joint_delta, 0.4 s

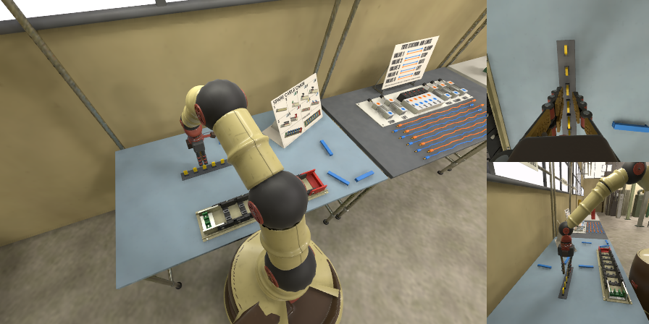R joints 3 25 33 79 0 43 -79, 656 -36 911, 0 -1 -100, 97 -25 0, 20. Torso joints 249. Base. Camera 39 148 1732, 47 -35 -81, -59 -81 0

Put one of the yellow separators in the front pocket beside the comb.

R502500501500501498498500 B500500500
